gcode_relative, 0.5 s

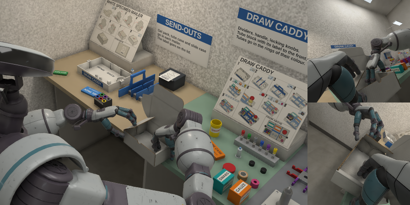R 736 -34 877, 1 -8 -100, 5 100 -8, 75, tips 21 11 153, 30 104 154, 6 108 155. L 666 141 945, 43 -67 -60, -59 30 -75, 61, tips 21 -19 153, 30 -100 155, 6 -100 155. Base. Camera -224 -779 1963, 63 54 -56, 69 -72 7

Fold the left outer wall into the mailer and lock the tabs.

T1 G91 G1 X0.0 Y0.0 Z0.0 A0.0 B0.0 C0.0 S74.4
T1 M100 (index) 0.2 0.9 0.2
T1 M100 (middle) -0.7 -1.1 0.1
T2 G91 G1 X1.0 Y-11.6 Z-11.7 A13.2 B4.3 C-1.0 S49.1
T2 M100 (thumb) 1.2 -8.5 -0.9
T2 M100 (index) 0.0 3.9 -1.1
T2 M100 (middle) 0.0 1.2 -1.0
